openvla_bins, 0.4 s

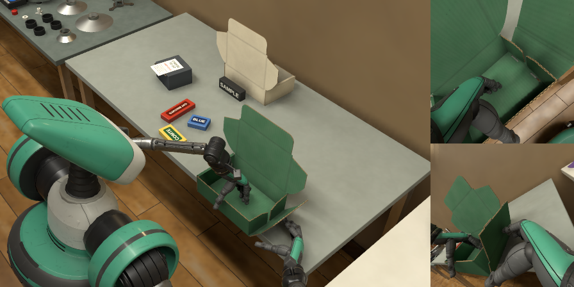R 170 262 1523, -62 -36 70, 75 -53 40, 96, tips 15 -12 123, 20 102 125, 4 106 125, -13 107 122, -28 103 103. L 51 188 1637, -21 88 43, -82 9 -57, 96, tips 15 12 123, 21 -105 124, 4 -107 125, -13 -107 121, -28 -104 102. Base. Camera 2066, 1 -73 -68

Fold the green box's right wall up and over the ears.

159 102 150 112 115 132 253 128 128 128 128 130 128 128 128 128 128 128 128 128 128 128 128 128 128 128 128 128 255 128 128 128 128 128 128 128 128 128 128 128 128 128 128 128 128 128 128
